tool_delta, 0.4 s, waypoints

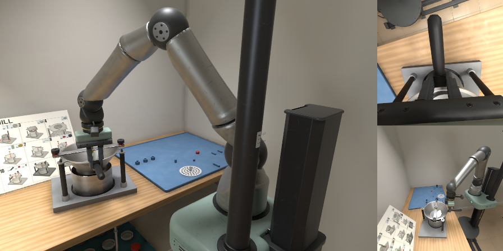R -311 392 805, 0 100 0, -88 0 -48, 21. Base. Camera 567, 1 29 96, 100 -2 0

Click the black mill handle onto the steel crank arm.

R501499509500501500479 B500500500
